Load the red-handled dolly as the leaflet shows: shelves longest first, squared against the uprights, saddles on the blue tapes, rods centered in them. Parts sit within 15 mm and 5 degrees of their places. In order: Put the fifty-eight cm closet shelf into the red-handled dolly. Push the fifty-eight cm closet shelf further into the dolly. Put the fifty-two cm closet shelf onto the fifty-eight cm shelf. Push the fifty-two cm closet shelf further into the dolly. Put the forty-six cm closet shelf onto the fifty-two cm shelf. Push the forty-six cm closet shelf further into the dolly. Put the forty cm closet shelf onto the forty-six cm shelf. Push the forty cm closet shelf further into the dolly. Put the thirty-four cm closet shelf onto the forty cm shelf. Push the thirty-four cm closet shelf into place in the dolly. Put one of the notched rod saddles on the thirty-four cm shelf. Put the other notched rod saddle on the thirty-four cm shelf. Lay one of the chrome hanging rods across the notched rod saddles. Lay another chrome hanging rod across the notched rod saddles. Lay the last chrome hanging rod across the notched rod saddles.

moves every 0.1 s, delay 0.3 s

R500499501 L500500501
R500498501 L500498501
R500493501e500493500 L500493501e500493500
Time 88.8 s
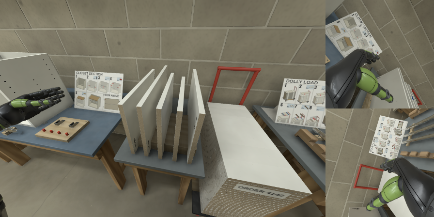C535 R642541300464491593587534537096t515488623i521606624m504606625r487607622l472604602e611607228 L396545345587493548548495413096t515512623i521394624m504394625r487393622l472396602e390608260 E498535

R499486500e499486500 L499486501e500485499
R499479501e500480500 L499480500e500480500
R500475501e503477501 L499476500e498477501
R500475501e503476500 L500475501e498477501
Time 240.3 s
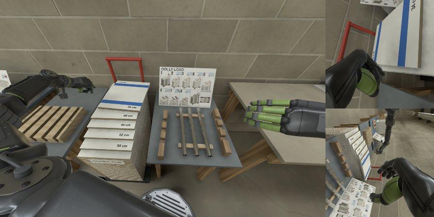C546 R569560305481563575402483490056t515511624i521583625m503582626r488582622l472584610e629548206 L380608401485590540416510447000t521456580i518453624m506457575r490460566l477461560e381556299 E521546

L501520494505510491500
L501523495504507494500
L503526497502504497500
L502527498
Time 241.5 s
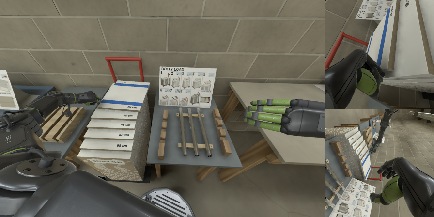C546 R569560305481563575402483490056t515511624i521583625m503582626r488582622l472584610e629548206 L386630395505588548410526463000t521456580i518454624m506457575r490460566l477461560e384569300 E521546

L513499492
L513499492e494495490
L511499494i499496501
L507498496
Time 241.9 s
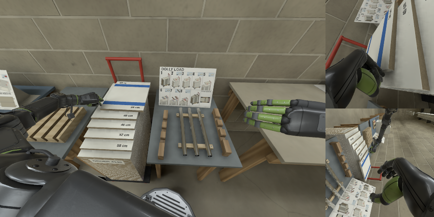C546 R569560305481563575402483490056t515511624i521583625m503582626r488582622l472584610e629548206 L390630392505588548410526464000t521456580i518455624m506457575r490460566l477461560e381565296 E521546

L501494500
L494488504i499495502
L489476507i499496501e501502501
L489463506i500498501e498495500
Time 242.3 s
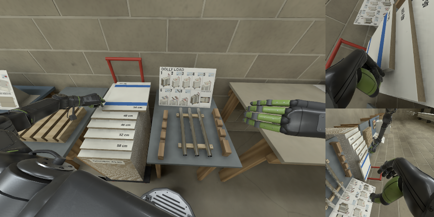C546 R569560305481563575402483490056t515511624i521583625m503582626r488582622l472584610e629548206 L394629390506588548410526464000t521456580i518454624m506457575r490460566l477461560e379563293 E521546

L491458504
L495460503
L497472501
L499486500
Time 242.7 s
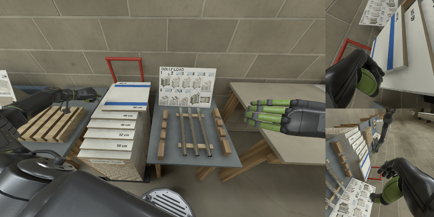C546 R569560305481563575402483490056t515511624i521583625m503582626r488582622l472584610e629548206 L389618392506588548410526464000t521456580i517453624m506457575r490460566l477461560e378562293 E521546

Li500501500
hold
hold
L513500502500502502500
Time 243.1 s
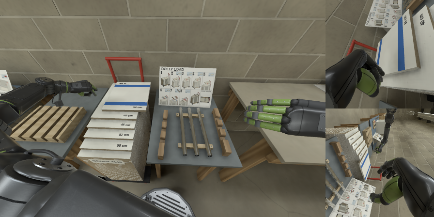C546 R569560305481563575402483490056t515511624i521583625m503582626r488582622l472584610e629548206 L388608393506588548410526464000t521456580i517452625m506457575r490460566l477461560e377557293 E521546

L526501505501503504500
L540502508501505507500
L549503509501506509500
L553503510502507509500
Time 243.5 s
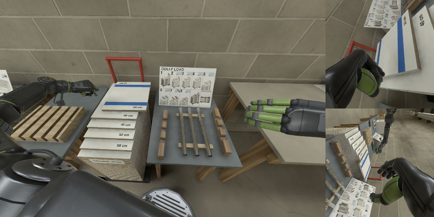C546 R569560305481563575402483490056t515511624i521583625m503582626r488582622l472584610e629548206 L393609394504587548409523466000t521456580i518453624m506457575r490460566l477461560e378558293 E521546

L553503510502507509500
L553503511501507509500
L553503511502507509500
L553503510502507509500e520511523
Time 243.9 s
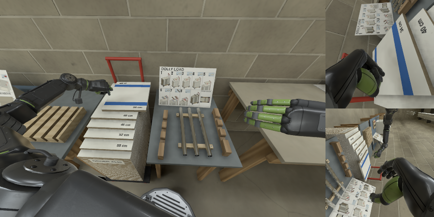C546 R569560305481563575402483490056t515511624i521583625m503582626r488582622l472584610e629548206 L415611399497587550404511476000t521456580i518453624m506457575r490460566l477461560e382564298 E521546

L552503509502507509500e523510525
L552502510502507509500
L552504510501508509500
L552503510501507509500
